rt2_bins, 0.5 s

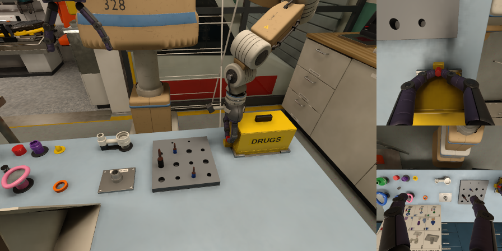R 282 -131 347, 0 0 -100, 0 100 0, 126, tips 0 -74 146, 0 74 147. L 339 294 46, 1 0 -100, -100 -5 -1, 7, tips 0 10 145, 0 -14 146. Base. Camera 829 105 505, -77 7 -63, 9 100 1

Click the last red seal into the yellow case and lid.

0 128 128 128 128 128 128 0 128 128 128 128 128 128 128 128 121 128 128 128 255 128 128 128 128 128 128 128 128 128
